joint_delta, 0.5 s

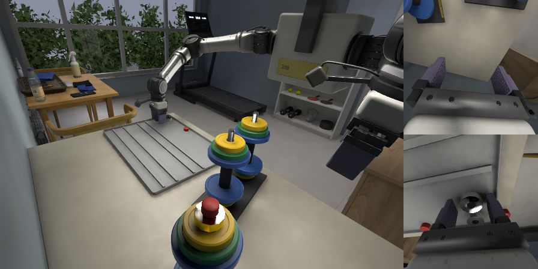R joints 75 64 -105 84 86 -61 -156, 497 -476 28, 0 0 -100, -2 -100 0, 61. L joints 101 50 -98 78 105 -86 -54, 606 348 308, 2 -17 -99, -99 -14 0, 94. Torso joints 382. Base. Camera 977 397 479, -59 -65 -48, -76 65 6

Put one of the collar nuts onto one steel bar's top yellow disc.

R487493500488498512498500 B500500500
